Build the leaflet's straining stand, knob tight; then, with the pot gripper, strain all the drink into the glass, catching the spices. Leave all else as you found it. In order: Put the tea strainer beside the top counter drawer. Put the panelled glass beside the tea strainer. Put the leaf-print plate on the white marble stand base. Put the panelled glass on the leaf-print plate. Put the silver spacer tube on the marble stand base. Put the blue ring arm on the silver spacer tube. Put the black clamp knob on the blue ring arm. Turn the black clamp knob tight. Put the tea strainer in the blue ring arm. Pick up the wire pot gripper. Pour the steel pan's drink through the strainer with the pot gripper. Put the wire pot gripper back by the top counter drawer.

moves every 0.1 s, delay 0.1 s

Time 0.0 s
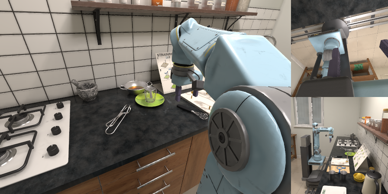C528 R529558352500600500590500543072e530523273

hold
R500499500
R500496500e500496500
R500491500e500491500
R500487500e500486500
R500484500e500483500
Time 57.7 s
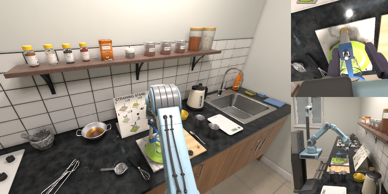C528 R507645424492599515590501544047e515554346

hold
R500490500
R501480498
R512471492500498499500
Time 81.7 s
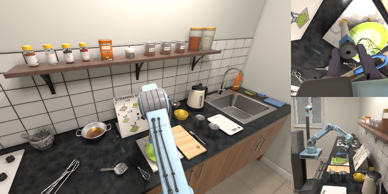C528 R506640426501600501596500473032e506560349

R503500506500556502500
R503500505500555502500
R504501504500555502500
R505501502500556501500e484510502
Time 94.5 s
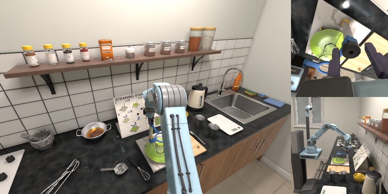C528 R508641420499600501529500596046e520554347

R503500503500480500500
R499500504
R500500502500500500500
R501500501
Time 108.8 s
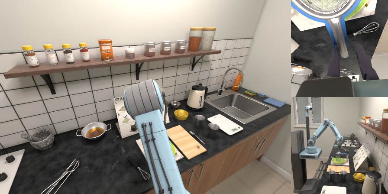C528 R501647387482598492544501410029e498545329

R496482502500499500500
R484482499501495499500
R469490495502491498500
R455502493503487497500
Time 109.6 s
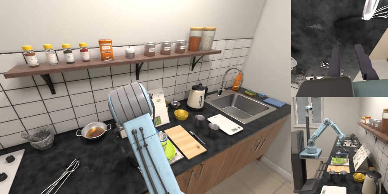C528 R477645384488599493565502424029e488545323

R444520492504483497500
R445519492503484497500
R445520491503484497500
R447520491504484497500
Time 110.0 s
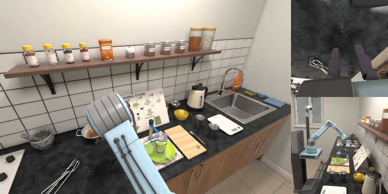C528 R453654381495600496582502443029e473553321

R453517493504485497500
R464512495503489498500
R475509496501492499500
R488505498
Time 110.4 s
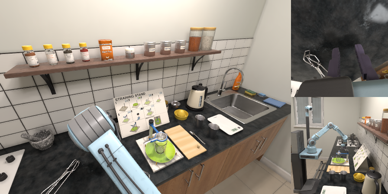C528 R433661378500600500592500462029e462561319

hold
R500500500
hold
B500502500
B500508500
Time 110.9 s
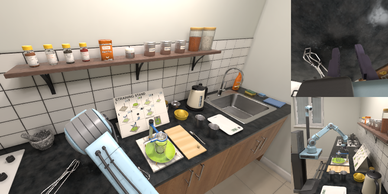C528 R430662377500600500594500465029e460563319

B500520500
B500534500
B500546500
B500554501
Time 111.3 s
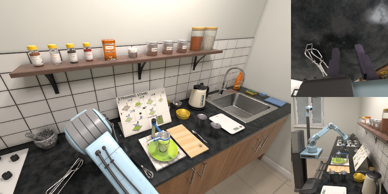C528 R430662377499600500594501465029e460563318

R500500500501500500500 B500558501
B500557501
B500554500
B500546500
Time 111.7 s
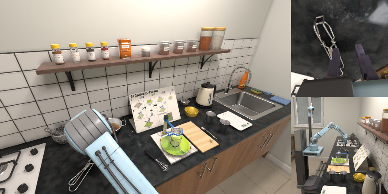C528 R430662377500600501594501465029e460563318

B500534500
B500520500
hold
hold
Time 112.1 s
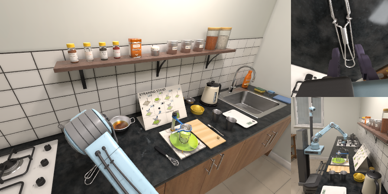C528 R430662377500600501594501465029e460563319

hold
hold
hold
hold
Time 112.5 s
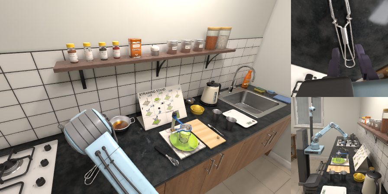C528 R430662377500600501594501465029e460563318

R501511500
R501523500499500500500
R501528500
R501525500
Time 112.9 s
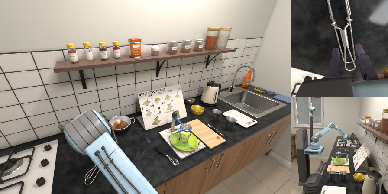C528 R430667377500600500594500465029e459565320

R502519499
R503513499
R502506499
hold
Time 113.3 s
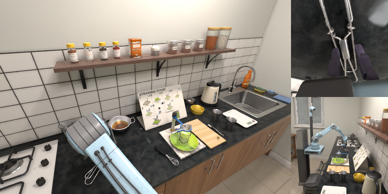C528 R431676377500600500594500465029e457570323

R500500500
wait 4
R501500501
hold
hold
hold
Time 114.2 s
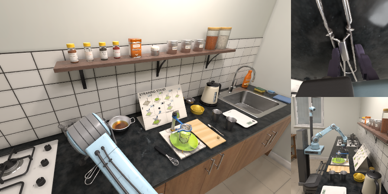C528 R431676377500600500594500465029e457570323

R500500500500500499472
hold
R500500499500500500500
hold
hold
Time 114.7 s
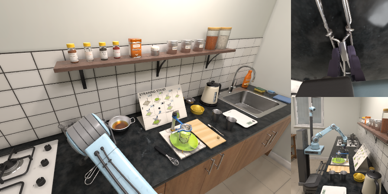C528 R432676377500600500594500465014e457570323

hold
hold
hold
hold
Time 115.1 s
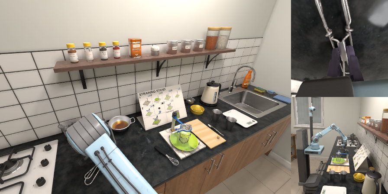C528 R432676377500600500594500465013e457570323

hold
R500488501497500501500
R500476501493500503500
R502466502491500504500
R503466505490499504500
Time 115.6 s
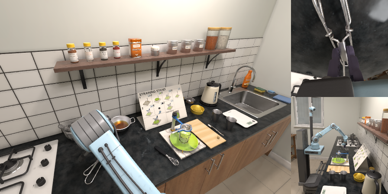C528 R432669377497600494594500465013e460567324

R507472519492495503500
R513482536494490502500
R516493546497487501500
R517499549499487500500
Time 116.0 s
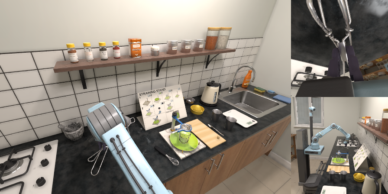C528 R436659388495598483597500475013e468566332

R514501538500490500500
R509501526501493500500
R504500512
R501500504500499500500
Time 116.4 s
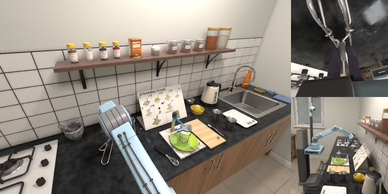C528 R441659402498598482599500488013e472575343

hold
hold
R502506505
R504510511
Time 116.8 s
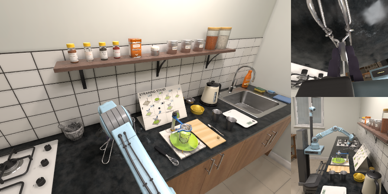C528 R441659403498598482599500489013e473576344

R504509513
R502503512
R501501511
R501503512
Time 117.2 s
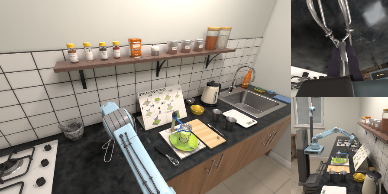C528 R442662408498598482599500488013e473581348

R502505511
R501507509
R501509507501500500500
R500510505502500500500
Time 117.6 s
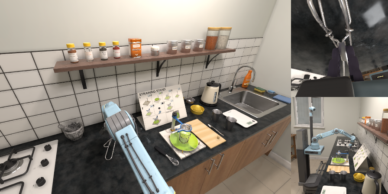C528 R443665413498598482599500489013e474586351

R500508504504500500500
R500505502506500500500
R500503500506500499500
R500502499506500499500
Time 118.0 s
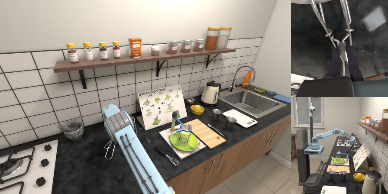C528 R443668414498599488599501489013e473586351

hold
hold
hold
R500500500500500500517
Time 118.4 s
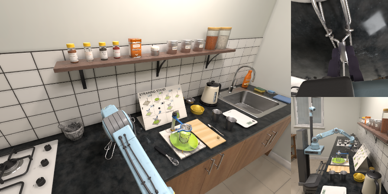C528 R443669414498600493599501489013e472584349

hold
hold
hold
hold
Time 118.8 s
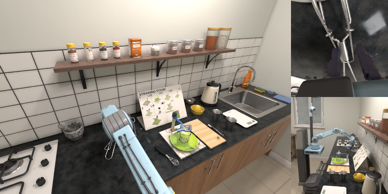C528 R443669414498600493599501489031e472584349

hold
R499490501500500500540
R498477501500500500540
R498461501500500501539
R500452501500500504500
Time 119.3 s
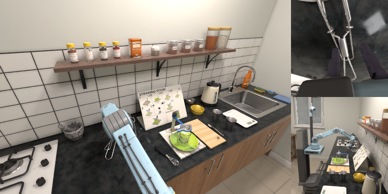C528 R443664414498600493599501489044e473582348

R503454500502501514500
R505464497503501525500
R506478496504501532500
R505488496505501533500e549470501
